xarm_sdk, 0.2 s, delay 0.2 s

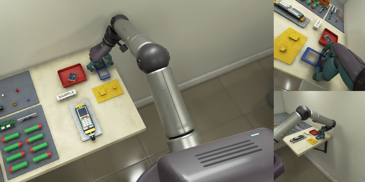R 651 -23 8, -14 3 -99, 20 98 0, 26, tips 16 19 107, 16 77 108, 7 44 64, -9 41 58, -21 40 52. Base. Camera -17 304 1089, 39 -31 -87, -58 -81 3
arm.set_servo_cartesian([651.4, -23.1, 7.6, 179.8, -8.3, 168.2])
arm.set_gripper_position(233)
arm.move_thumb(16.2, 18.9, 106.7)
arm.move_index(16.0, 76.6, 107.6)
arm.move_middle(6.7, 43.7, 64.0)
arm.move_ring(-9.5, 40.8, 57.6)
arm.move_little(-21.3, 40.5, 52.4)
base.move(0.0, 0.0, 0.0)

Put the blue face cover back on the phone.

arm.set_servo_cartesian([621.8, 9.3, 38.5, 179.1, -8.6, 168.4])
arm.set_gripper_position(105)
arm.move_thumb(16.6, 26.4, 104.2)
arm.move_index(17.1, 67.6, 104.7)
arm.move_middle(6.6, 44.7, 62.4)
arm.move_ring(-10.5, 41.7, 56.8)
arm.move_little(-21.6, 42.1, 50.9)
